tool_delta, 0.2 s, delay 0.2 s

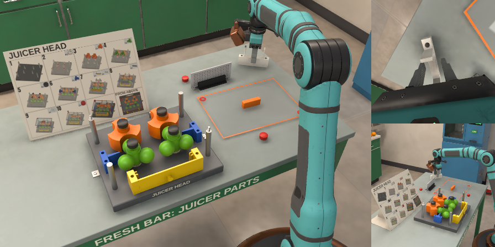R 275 843 1309, 0 100 0, -22 1 -98, 40. Base. Camera 884, -1 68 73, 100 1 0

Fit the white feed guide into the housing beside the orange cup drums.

R500500505500499500460 B500500500
